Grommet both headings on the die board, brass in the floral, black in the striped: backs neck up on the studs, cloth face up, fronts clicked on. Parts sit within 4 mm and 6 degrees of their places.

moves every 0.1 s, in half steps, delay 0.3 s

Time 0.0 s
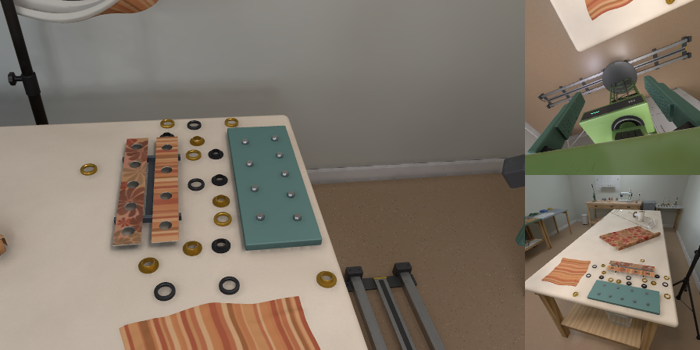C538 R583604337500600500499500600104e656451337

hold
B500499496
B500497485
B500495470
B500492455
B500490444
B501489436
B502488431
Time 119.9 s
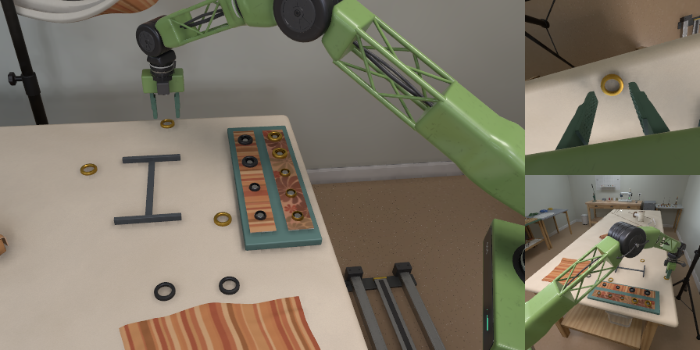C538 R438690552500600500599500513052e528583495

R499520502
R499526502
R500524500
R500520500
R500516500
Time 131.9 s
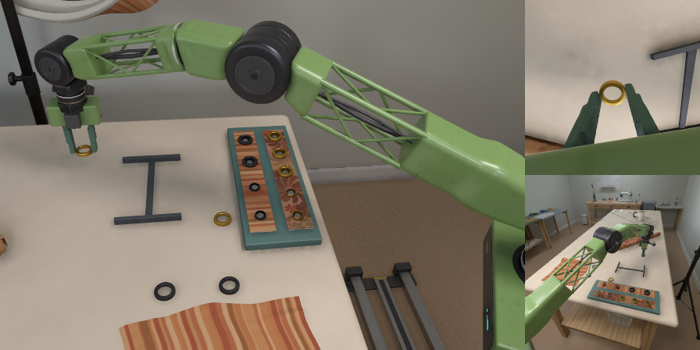C538 R396682496500600500599500513040e504599461

B480538481
B475546476
B471549474
B471547474
B473543476
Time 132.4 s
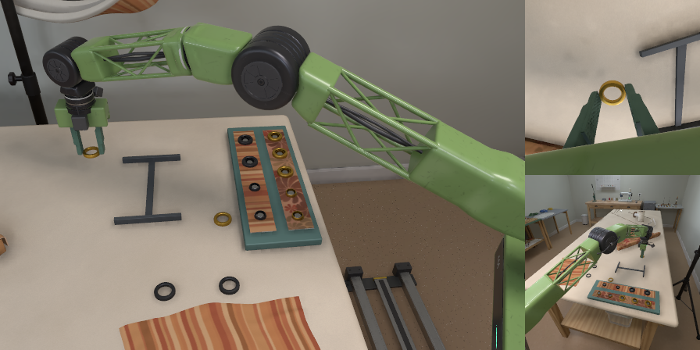C538 R402682494500600500600500508040e508599455

B477534481
B484523487
B493511494
hold
hold
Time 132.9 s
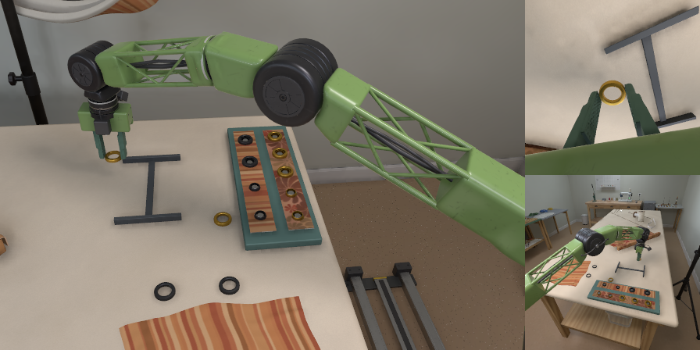C538 R416682490500600500600500499040e518599442

hold
hold
hold
R518500497
R538500492500498500500
R564494488500496500500
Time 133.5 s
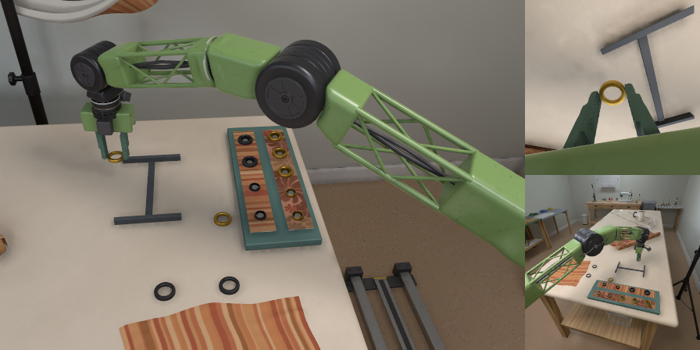C538 R417682490500600500600500499040e519599441

R582500485
R595498483500496500500
R598498482
R599498481498496499500
R600498479
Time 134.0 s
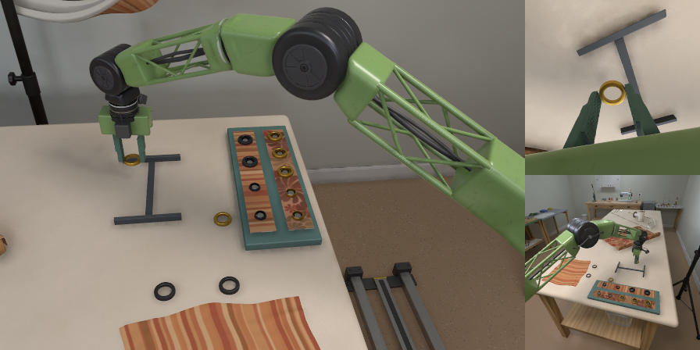C538 R430683488500600500600500501040e528581439

R602498481500498497500
R601500482501496498500
R601500482500496500500
R601498482498496499500
R601498482498496499500
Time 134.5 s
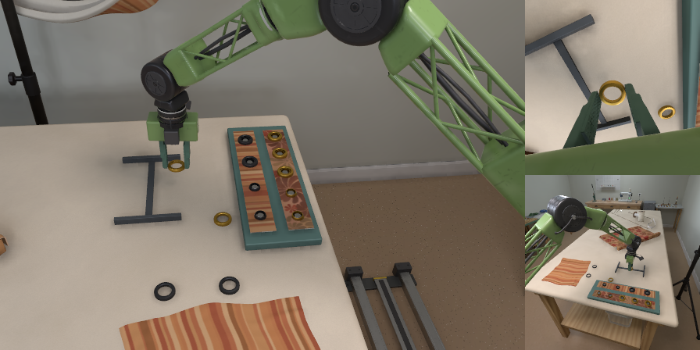C538 R457682482500600500600500504040e543557436

R599500481
R600500479500496497500
R601500482
R601500482498496499500
R601498482
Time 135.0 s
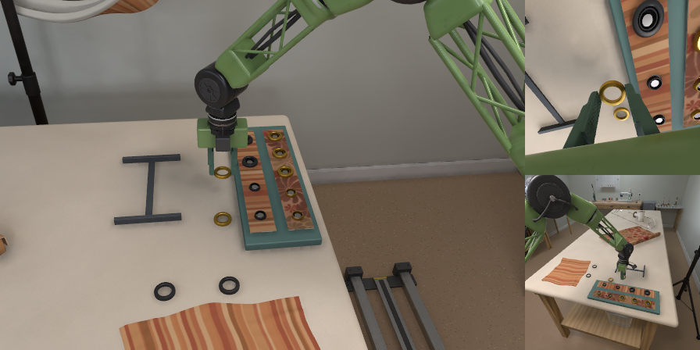C538 R486682477499600500600501507040e559540434

R598504482500498500500
R592508483501496498500
R568514486
R540518492498498499500
R520520498
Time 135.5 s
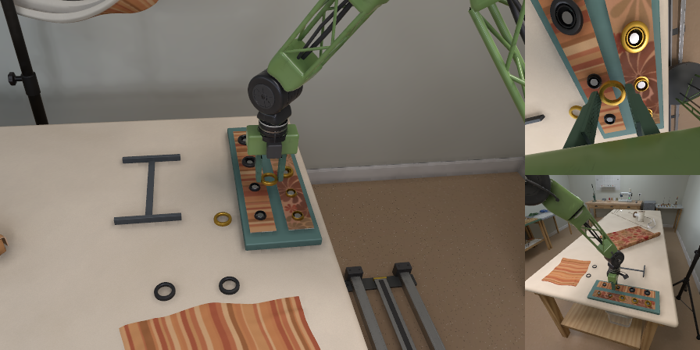C538 R513683472499600500599501511040e573528432

R506514499
R500508500
hold
R500500500
hold
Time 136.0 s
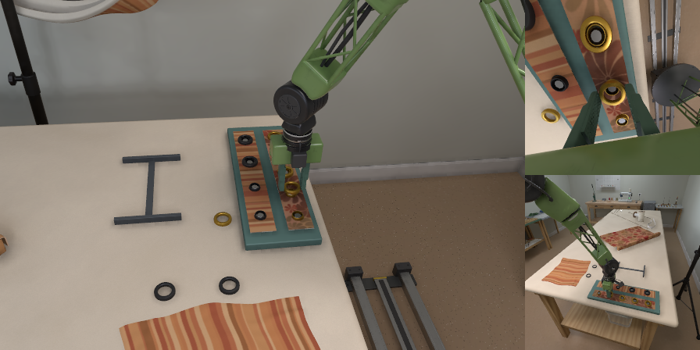C538 R524687470500600500599500513040e576527433

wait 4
R499500502
hold
hold
R502500501
hold
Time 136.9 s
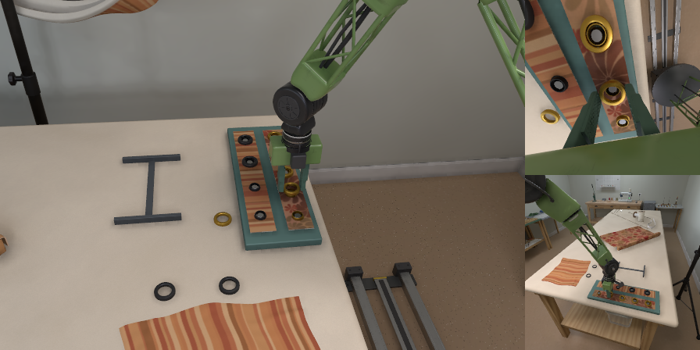C538 R524687470500600500599500513040e576527434

R500502500
R500504500
R500508500
R502510501
R500512500
